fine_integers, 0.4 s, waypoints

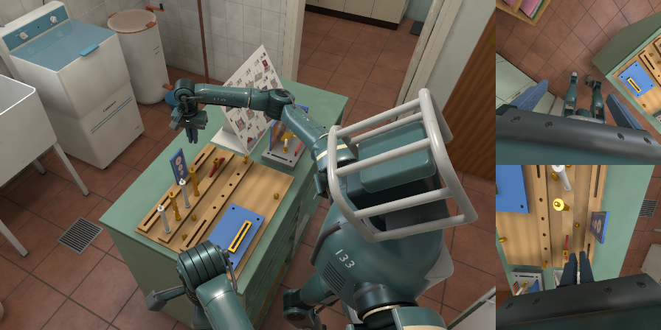R 482 -527 225, -1 0 -100, 97 -24 -1, 6. L 391 145 400, 0 0 -100, 0 -100 0, 110. Base. Camera 331 391 1108, -3 -66 -75, -100 5 -1
48198,-52693,22454,-24640,-19375,30,648,39078,14450,40032,31410,30,17,11000,0,0,0

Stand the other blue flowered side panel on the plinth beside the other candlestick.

54340,-51338,20184,-27230,-15646,-20,3398,39096,14470,40022,31408,30,15,11000,-1,-3,1
